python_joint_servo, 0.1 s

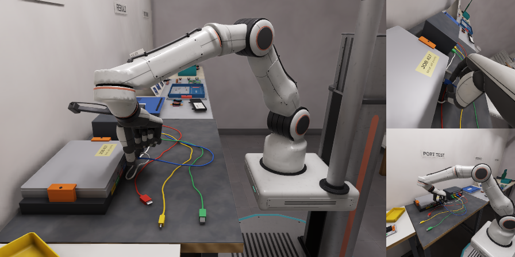R joints -34 30 78 -71 124 91, 568 198 40, -2 -4 -100, -14 -99 4, 0, tips 24 52 154, 25 83 156, 9 64 88, -14 62 79, -32 59 71. Torso joints 314. Base. Camera 404 935 417, 0 -94 -35, -100 0 0
arm.servo_j([-0.590, 0.528, 1.367, -1.240, 2.156, 1.588])
arm.gripper.move(0.000)
arm.move_thumb(0.024, 0.052, 0.154)
arm.move_index(0.025, 0.083, 0.156)
arm.move_middle(0.009, 0.064, 0.088)
arm.move_ring(-0.014, 0.062, 0.079)
arm.move_little(-0.032, 0.059, 0.071)
torso.move(0.314)
base.move(0.000, 0.000, 0.000)

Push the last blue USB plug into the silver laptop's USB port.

arm.servo_j([-0.592, 0.540, 1.352, -1.256, 2.171, 1.579])
arm.move_thumb(0.025, 0.062, 0.150)
arm.move_index(0.027, 0.073, 0.151)
arm.move_little(-0.031, 0.059, 0.072)
